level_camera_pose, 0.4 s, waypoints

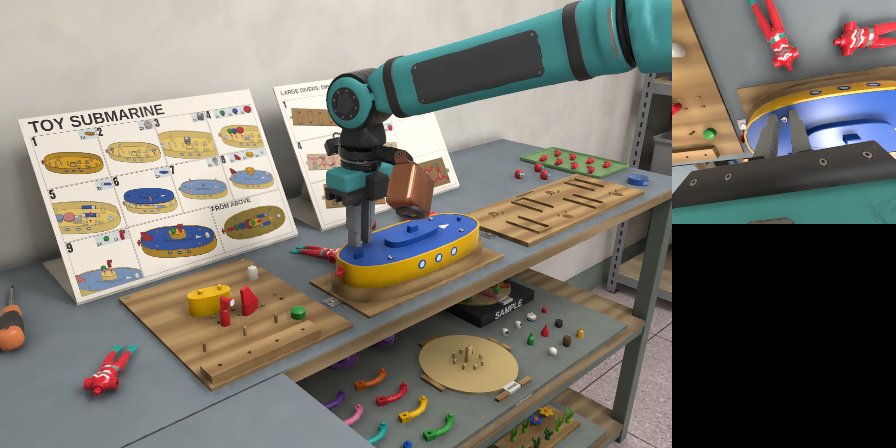R 37 391 907, 0 100 0, 71 0 70, 16. Base. Camera 460, 0 38 93, 100 1 0
R509598477500600500571500570016 B500500500

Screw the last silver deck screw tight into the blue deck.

R509598477500600500572500570000
